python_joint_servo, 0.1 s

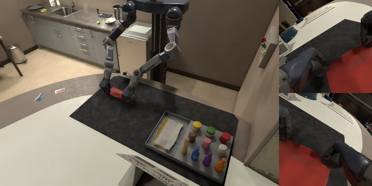R joints 29 51 -82 63 28 -41 50, 637 -98 26, 7 19 -98, 100 2 8, 0, tips 15 38 125, 16 52 126, 7 45 63, -10 43 56, -22 42 51. L joints 19 74 -120 62 37 -29 90, 636 71 26, 7 -19 -98, -100 2 -8, 0, tips 18 -40 123, 20 -53 125, 7 -45 63, -10 -43 56, -22 -42 51. Torso joints 791. Base. Camera 1405 709 989, -62 -40 -67, -51 86 -4
right.servo_j([0.501, 0.882, -1.430, 1.102, 0.491, -0.708, 0.873])
right.gripper.move(0.000)
right.move_thumb(0.015, 0.038, 0.125)
right.move_index(0.016, 0.052, 0.126)
right.move_middle(0.007, 0.045, 0.063)
right.move_ring(-0.010, 0.043, 0.056)
right.move_little(-0.022, 0.042, 0.051)
left.servo_j([0.337, 1.294, -2.095, 1.080, 0.650, -0.503, 1.569])
left.gripper.move(0.000)
left.move_thumb(0.018, -0.040, 0.123)
left.move_index(0.020, -0.053, 0.125)
left.move_middle(0.007, -0.045, 0.063)
left.move_ring(-0.010, -0.043, 0.056)
left.move_little(-0.022, -0.042, 0.051)
torso.move(0.791)
base.move(0.000, 0.000, 0.000)

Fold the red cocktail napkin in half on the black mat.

right.servo_j([0.489, 0.872, -1.424, 1.080, 0.456, -0.678, 0.887])
right.move_thumb(0.017, 0.060, 0.116)
right.move_index(0.020, 0.032, 0.117)
right.move_ring(-0.011, 0.042, 0.056)
left.servo_j([0.333, 1.268, -2.081, 1.058, 0.583, -0.498, 1.595])
left.move_thumb(0.017, -0.055, 0.117)
left.move_index(0.020, -0.038, 0.118)
left.move_middle(0.007, -0.044, 0.063)
left.move_ring(-0.010, -0.043, 0.055)
left.move_little(-0.021, -0.041, 0.051)
